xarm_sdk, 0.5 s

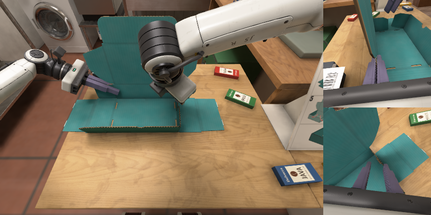R 475 -38 113, 47 -16 -87, -67 -70 -24, 36. L 554 179 48, -2 -87 -49, -100 0 4, 2. Base. Head 0 52. Camera 145 0 457, 62 0 -78, 0 -100 0
right.set_servo_cartesian([475.1, -37.8, 112.6, -164.4, -25.9, -50.9])
right.set_gripper_position(239)
left.set_servo_cartesian([553.7, 178.9, 48.3, 175.1, -60.6, -85.5])
left.set_gripper_position(16)
base.move(0.0, 0.0, 0.0)
head.move(0.0, 51.7)

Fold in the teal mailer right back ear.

right.set_servo_cartesian([469.2, -51.1, 98.0, -171.8, -44.2, -21.7])
left.set_servo_cartesian([553.8, 178.8, 48.4, 175.7, -60.7, -86.2])
left.set_gripper_position(2)
